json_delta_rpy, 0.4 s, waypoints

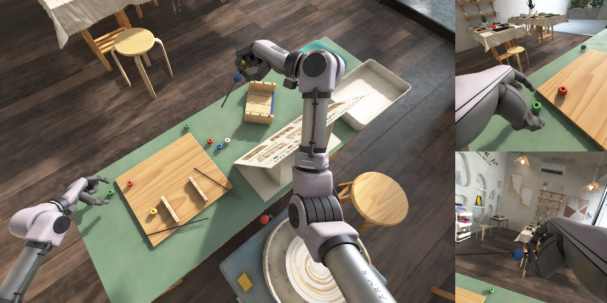R 683 -34 353, 11 65 -75, 72 47 51, 0, tips 15 39 109, 21 51 110, 5 44 68, -12 41 59, -27 39 54. L 427 439 39, 12 -45 -88, -96 -26 0, 38, tips 15 -10 125, 24 -82 126, 5 -43 74, -11 -40 66, -27 -38 59. Base. Head 0 65. Camera 221 0 806, 43 0 -90, 0 -100 0

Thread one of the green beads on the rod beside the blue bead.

{"right": {"position": {"x": 0.1, "y": -0.6, "z": 0.3}, "thumb": {"thumb_x": 1.8, "thumb_y": 4.8, "thumb_z": -2.2}, "index": {"index_x": 0.0, "index_y": -3.2, "index_z": -1.9}, "middle": {"middle_x": 0.0, "middle_y": 0.0, "middle_z": 0.1}, "ring": {"ring_x": -0.1, "ring_y": 0.0, "ring_z": 0.1}, "little": {"little_x": 0.0, "little_y": 0.0, "little_z": 0.1}}, "left": {"position": {"x": 2.9, "y": -1.8, "z": -23.3}, "rotation": {"roll": 0.1, "pitch": 0.0, "yaw": 0.0}, "grip": 0.17, "thumb": {"thumb_x": 0.0, "thumb_y": -14.4, "thumb_z": 0.0}, "index": {"index_x": -1.6, "index_y": 17.0, "index_z": 0.0}, "middle": {"middle_x": 0.0, "middle_y": -0.2, "middle_z": -0.2}, "ring": {"ring_x": -0.3, "ring_y": -0.7, "ring_z": -0.6}, "little": {"little_x": -0.1, "little_y": 0.0, "little_z": 0.1}}, "base": {"forward": 0.1, "left": 0.1, "turn_left": 0.0}}
